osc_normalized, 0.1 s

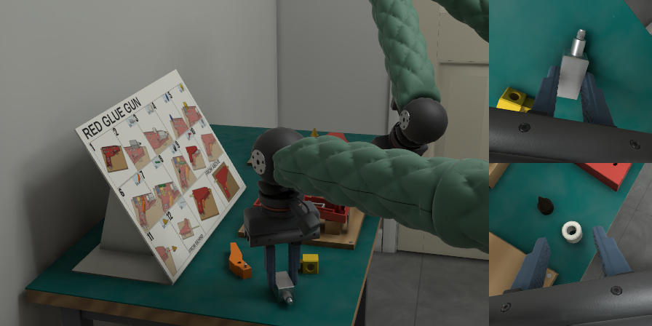R 521 -65 51, 37 -60 -71, -85 -53 0, 50. L 681 375 29, 0 0 -100, 93 36 0, 25. Base. Camera 574 1326 594, 16 -92 -36, -99 -16 -3

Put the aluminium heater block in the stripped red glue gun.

[0.000, 0.000, 0.000, 0.000, 0.000, 0.000, 0.09, 0.000, -0.006, 0.062, 0.000, 0.000, 0.000, 0.75, 0.000, 0.000, 0.000]
